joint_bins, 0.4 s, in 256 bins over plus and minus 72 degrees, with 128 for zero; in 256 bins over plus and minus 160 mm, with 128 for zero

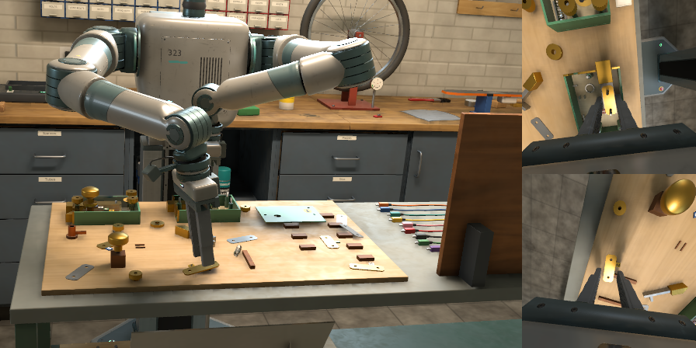R joints 87 15 -93 59 -82 80 122, 754 -63 928, -3 17 -99, -98 -20 -1, 38. L joints 98 12 -110 125 -94 71 23, 408 -7 910, 0 0 -100, -100 0 0, 30. Torso joints 720. Base. Camera 2021 -291 1481, -93 24 -28, 23 97 7

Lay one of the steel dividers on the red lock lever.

128 128 128 128 128 128 128 75 129 129 129 128 130 128 127 60 128 128 128 128
